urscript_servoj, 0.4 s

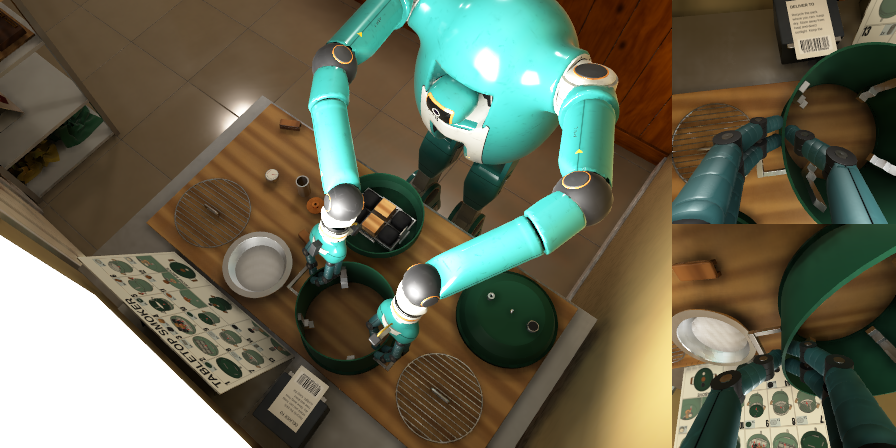R joints 114 18 -96 50 93 -69 -26, 652 28 1005, 40 -5 -91, 12 99 0, 0, tips 0 -8 145, 12 7 147, -12 7 147. L joints 114 53 -112 67 -69 52 -65, 681 237 1007, 40 -5 -91, -12 -99 1, 0, tips 0 9 146, 12 -8 147, -12 -8 147. Torso joints 473. Base. Camera 863 375 2087, -27 -33 -90, -68 73 -6
servoj([1.9882, 0.3204, -1.6751, 0.8654, 1.6253, -1.2088, -0.4617]) # right
rq_move(255) # right
set_thumb([0.000, -0.008, 0.145]) # right
set_index([0.012, 0.007, 0.147]) # right
set_middle([-0.012, 0.007, 0.147]) # right
servoj([1.9942, 0.9195, -1.9610, 1.1612, -1.2006, 0.8993, -1.1268]) # left
rq_move(255) # left
set_thumb([0.000, 0.009, 0.146]) # left
set_index([0.012, -0.008, 0.147]) # left
set_middle([-0.012, -0.008, 0.147]) # left
set_torso([0.473])
set_base([0.000, 0.000, 0.0000])

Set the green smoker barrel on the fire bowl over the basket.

servoj([1.9888, 0.3212, -1.6752, 0.8680, 1.6253, -1.2093, -0.4599]) # right
set_thumb([0.000, 0.024, 0.122]) # right
set_index([0.012, -0.020, 0.131]) # right
set_middle([-0.012, -0.021, 0.130]) # right
servoj([1.9942, 0.9185, -1.9620, 1.1636, -1.2019, 0.8975, -1.1235]) # left
set_thumb([0.000, -0.023, 0.122]) # left
set_index([0.012, 0.020, 0.130]) # left
set_middle([-0.012, 0.022, 0.130]) # left
set_base([0.000, 0.000, -0.0001])
